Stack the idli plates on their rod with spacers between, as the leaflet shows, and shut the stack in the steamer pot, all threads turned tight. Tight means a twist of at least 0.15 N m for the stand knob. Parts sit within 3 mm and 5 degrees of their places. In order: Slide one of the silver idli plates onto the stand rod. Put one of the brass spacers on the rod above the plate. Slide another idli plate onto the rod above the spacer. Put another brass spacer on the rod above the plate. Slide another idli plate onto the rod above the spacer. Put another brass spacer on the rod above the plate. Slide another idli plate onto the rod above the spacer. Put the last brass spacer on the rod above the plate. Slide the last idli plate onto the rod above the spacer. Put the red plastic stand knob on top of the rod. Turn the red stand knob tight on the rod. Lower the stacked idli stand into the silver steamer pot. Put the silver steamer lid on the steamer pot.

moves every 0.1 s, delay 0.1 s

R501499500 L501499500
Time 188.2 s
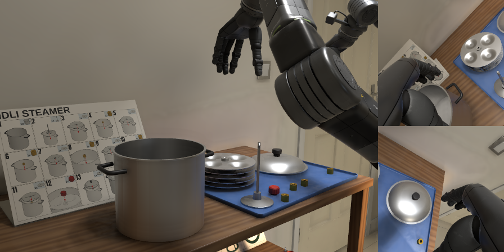C510 R605517542500600500456500590096t515488623i521606624m504606625r487607622l472604602e690490542 L531508468500600500544500410096t515512623i521394624m504394625r487393622l472396602e549512390

R501496500e497501502 L501496500
R502490499e494502505 L502490499e500493498
R503482498e492499506 L503482498e500485497
R502475498501500501500e491494504 L503475498501500501500e501478496
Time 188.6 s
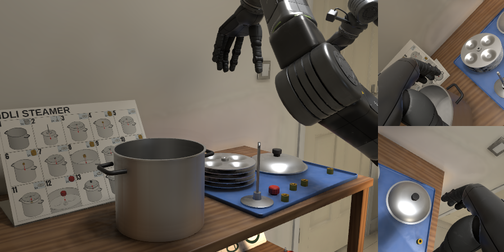C510 R605515542500600500456500590096t515488623i521606624m504606625r487607622l472604602e689491543 L531506467500600500544500410096t515512623i521394624m504394625r487393622l472396602e549511389

R502470499e490490501 L502469499e503470496
R501472500e491488500 L501471500e503470497
R501474501e492487499 L501474501e502472497
R501477501e493486499 L501476501e501474497
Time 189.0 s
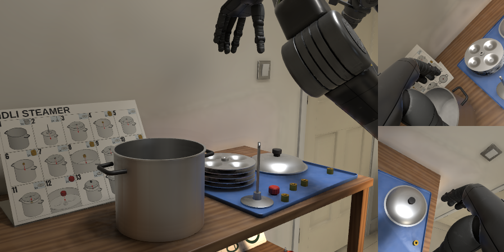C510 R606504541499600501456499590096t515488623i521606624m504606625r487607622l472604602e686487544 L532495467499600501544501410096t515512623i521394624m504394625r487393622l472396602e550500388

R501477501e494486499 L501476501e501474497
R501478501e494486499 L501476501e501474498
R500478502e493486499 L500477502e501474498
R500478502e492488499 L500477502e500475499
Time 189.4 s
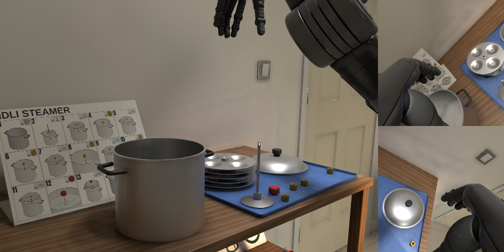C510 R605494541499600501456499590096t515488623i521606624m504606625r487607622l472604602e684482544 L531485467499600501544501410096t515512623i521394624m504394625r487393622l472396602e551489387

R501479502499500499500e491490500 L500479502499500500500e499476499
R501483502e491493502 L501482502e497480499
R501490502e491500503 L501489502e497487499
R500497502e492505502 L501496502
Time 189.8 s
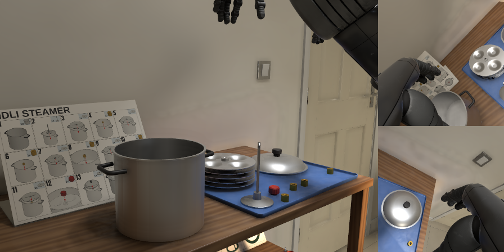C510 R605487542500600500456500590096t515488623i521606624m504606625r487607622l472604602e681478544 L531478467500600500544500410096t515512623i521394624m504394625r487393622l472396602e551479386

R500501501
hold
R502498500
hold
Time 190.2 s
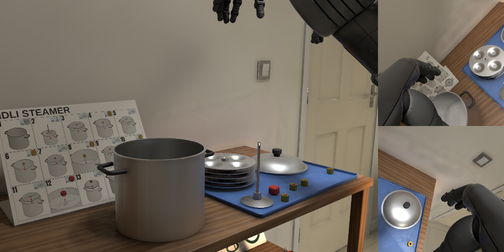C510 R605487542500600500456500590096t515488623i521606624m504606625r487607622l472604602e680479545 L531478468500600500544500410096t515512623i521394624m504394625r487393622l472396602e550478386

hold
L501499501 B501495502
B503486505
B506475510
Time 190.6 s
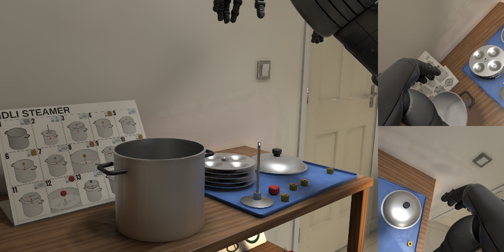C510 R605487542501600500455500589096t515488623i521606624m504606625r487607622l472604602e680479545 L531478467500600500544500410096t515512623i521394624m504394625r487393622l472396602e551478386

B509465514
B511456517
B513448519
B514443522
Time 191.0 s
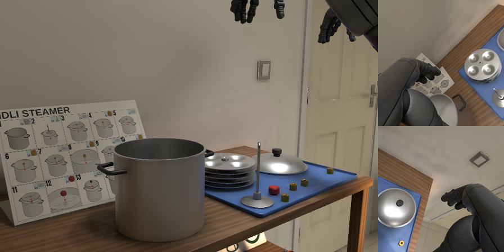C510 R615487551500600500452500587096t515488623i521606624m504606625r487607622l472604602e688479556 L544478473499600500548500412096t515512623i521394624m504394625r487393622l472396602e565477392

B516439524
B517435525
B517434526
B517433526
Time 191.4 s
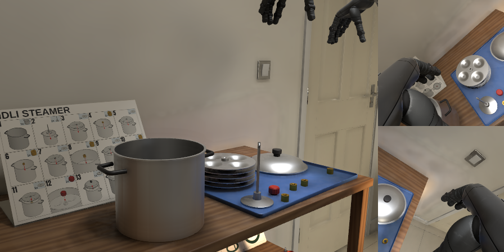C510 R628487565500600500445500584096t515488623i521606624m504606625r487607622l472604602e700479574 L563478482500600500554500416096t515512623i521394624m504394625r487393622l472396602e588478402

B517435525
B516437524
B514443522
B512450519
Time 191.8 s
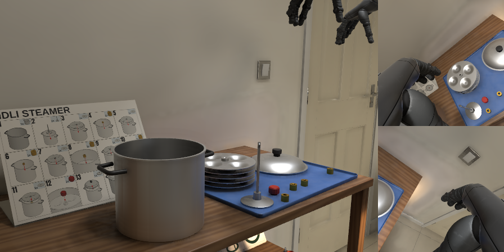C510 R641487581500600500439500579096t515488623i521606624m504606625r487607622l472604602e712479596 L582478494499600500560500420096t515512623i521394624m504394625r487393622l472396602e614478416

B511457517
B509467513
B506476509
B503486505
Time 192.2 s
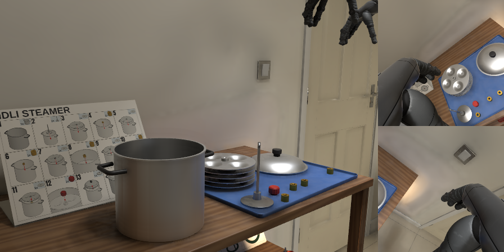C510 R648487592500600500436500577096t515488623i521606624m504606625r487607622l472604602e719479610 L594478502499600500564500423096t515512623i521394624m504394625r487393622l472396602e630478426

hold
hold
hold
hold
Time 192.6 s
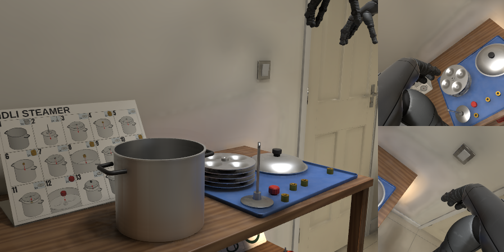C510 R648487592500600500435500576096t515488623i521606624m504606625r487607622l472604602e720479613 L594478502500600500564500423096t515512623i521394624m504394625r487393622l472396602e633478428

hold
L504497504500500500500
hold
hold
